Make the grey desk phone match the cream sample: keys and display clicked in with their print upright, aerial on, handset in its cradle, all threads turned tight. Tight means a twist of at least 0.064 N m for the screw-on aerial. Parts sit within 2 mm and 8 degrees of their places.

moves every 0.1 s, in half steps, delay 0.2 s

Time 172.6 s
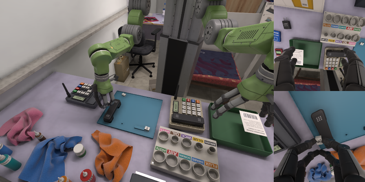C543 R456626364491599487581500441012t518486646i518513646m482505646r482494646e494570442 L583592316500600500403500523126t518574647i518426647m482426647r482574647e585552390

R421496569500406503500
R421500571501406501500
R424500571501408501500
R427502574501408501500
R430506574499406501500
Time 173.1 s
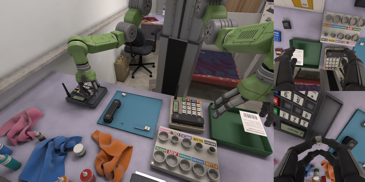C543 R436625381504599484598500519012t518486646i518513646m482505646r482494646e485568448 L583592316500600500403500523126t518574647i518426647m482426647r482574647e585552390

R436512574499410501500
R453522558501430501500
R474526539501456501500
R491520519501480501500
hold
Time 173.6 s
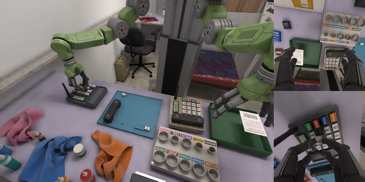C543 R419628399513599491558500581012t518486646i518513646m482505646r482494646e474563450 L583592316500600500403500523126t518574647i518426647m482426647r482574647e585552390

hold
hold
hold
hold
R501502501500496500500t500505498i500493498m500494497r500506497
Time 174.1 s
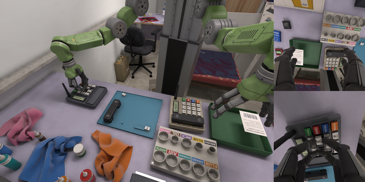C543 R418631401513599492551500586012t518486646i518513646m482505646r482494646e473563450 L583592316500600500403500523126t518574647i518426647m482426647r482574647e585552390

R500504503t500499500i500499500m500499500r500501500
R500502503500496500500i500501500m500501500r500499500
Rt500498500i500502500m500502500r500499500
Rt500498500i500503500m500502500r500498500
R501500501t500497500i500503500m500503500r500497500
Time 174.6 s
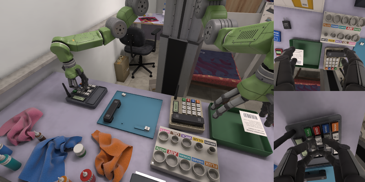C543 R418631401514599493549500587014t518485646i518514647m482507647r482492646e473563449 L583592316500600500403500523126t518574647i518426647m482426647r482574647e585552390

R501494501t500491501i500509500m500511500r500488500
R501486501t500489501i500511500m500513500r500488500
hold
Rt500499500i500501500
Rt500504500
Rm500501500
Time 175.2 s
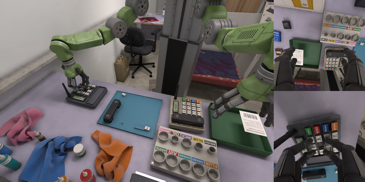C543 R418630401514599493549500587034t518474646i518524646m482519646r482480646e473563450 L583592316500600500403500523126t518574647i518426647m482426647r482574647e585552390

R503498503i500498500
R512496514508498494500
R522496523517498491500
R519498518514498491500
R509506508
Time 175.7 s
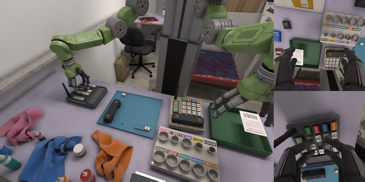C543 R419630402515599495548497588028t518478646i518522646m482521647r482479646e473562449 L583592316500600500403500523126t518574647i518426647m482426647r482574647e585552390

R503520503
R500530503
R503528503
hold
Rt501494503
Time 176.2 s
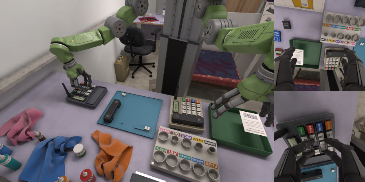C543 R421631404518598500547491588024t518482645i518521646m482521647r482479646e472562448 L583592316500600500403500523126t518574647i518426647m482426647r482574647e585552390

Rt501493504
R509516508t501492504
R518490501t501491505
R535464486t501490505
R565462457498498496500t500493503
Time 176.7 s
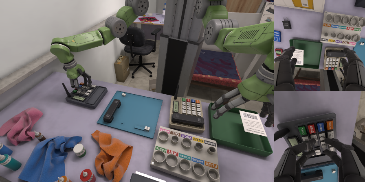C543 R421631403517599500547492588022t518483644i518521646m482521647r482479646e472562448 L583592316500600500403500523126t518574647i518426647m482426647r482574647e585552389

R590476434497498497500t500501499
R608494423497498497500t499504498
R608500421494498497500
R607504422494498497500t500502499
R603506424494498497500
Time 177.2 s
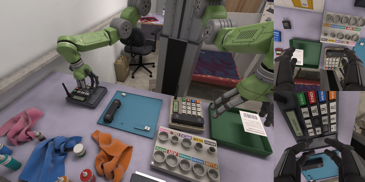C543 R438626392519598500546492588029t519476648i518521646m482521647r482479646e481563447 L583592316500600500403500523126t518574647i518426647m482426647r482574647e585552390

R603506424494498497500
R604506422494498497500
R605504421494498497500
R605506424494498497500e526490464 Le499502499
R604506422493498496500
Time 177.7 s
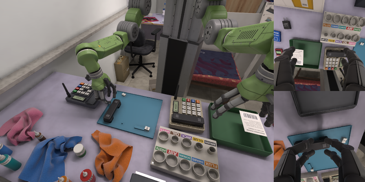C543 R465627371520598496544494590027t519478647i518521646m482521647r482479646e490566441 L583592316500600500403500523126t518574647i518426647m482426647r482574647e585552390

R604506422
R604508422494500497500
R604508422493498499500
R603510424491498497500
R597514427
